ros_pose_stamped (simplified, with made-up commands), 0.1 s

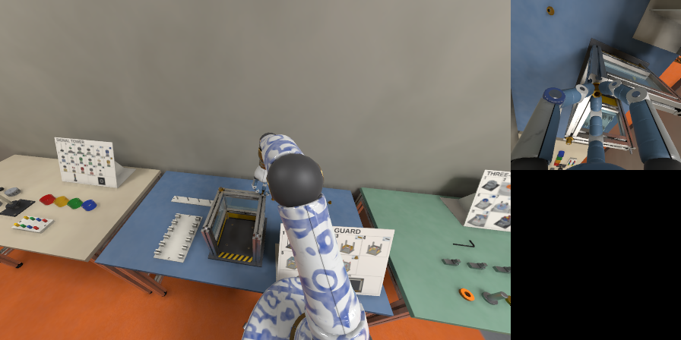R 527 210 268, -3 5 -100, -99 13 4, 8, tips 0 -11 146, 12 7 146, -10 6 146. Base. Camera 22 164 853, 73 12 -67, 16 -99 0
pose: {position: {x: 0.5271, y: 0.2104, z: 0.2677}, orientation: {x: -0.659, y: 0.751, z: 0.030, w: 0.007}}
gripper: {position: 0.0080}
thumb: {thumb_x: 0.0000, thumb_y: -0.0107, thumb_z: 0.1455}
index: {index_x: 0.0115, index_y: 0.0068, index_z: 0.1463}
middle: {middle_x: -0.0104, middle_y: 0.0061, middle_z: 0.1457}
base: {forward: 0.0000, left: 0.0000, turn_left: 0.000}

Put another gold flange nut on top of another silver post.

pose: {position: {x: 0.5272, y: 0.2106, z: 0.2644}, orientation: {x: -0.659, y: 0.751, z: 0.030, w: 0.007}}
gripper: {position: 0.0000}
thumb: {thumb_x: 0.0000, thumb_y: 0.0003, thumb_z: 0.1397}
index: {index_x: -0.0050, index_y: -0.0027, index_z: 0.1358}
middle: {middle_x: 0.0036, middle_y: -0.0014, middle_z: 0.1372}
base: {forward: 0.0000, left: -0.0001, turn_left: 0.000}
